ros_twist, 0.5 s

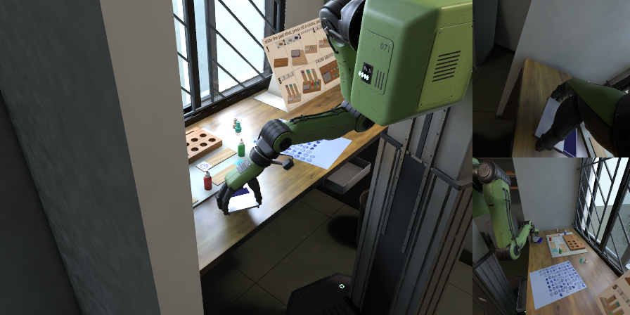R 329 -201 793, 1 0 -100, 99 -12 1, 82, tips 15 -4 125, 24 93 126, 6 93 126, -10 43 55. Base. Camera 695 594 1552, -34 -75 -57, -91 42 -2

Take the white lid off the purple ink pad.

twist: {linear: {x: 0.002, y: -0.018, z: -0.052}, angular: {x: 0.00, y: 0.00, z: -0.04}}
gripper: {position: 0.067}
thumb: {thumb_x: -0.002, thumb_y: -0.004, thumb_z: 0.000}
index: {index_x: 0.001, index_y: 0.003, index_z: 0.001}
middle: {middle_x: 0.000, middle_y: 0.002, middle_z: -0.001}
ring: {ring_x: 0.000, ring_y: 0.000, ring_z: 0.000}
cmd_vel: {linear: {x: 0.000, y: 0.000}, angular: {z: 0.000}}
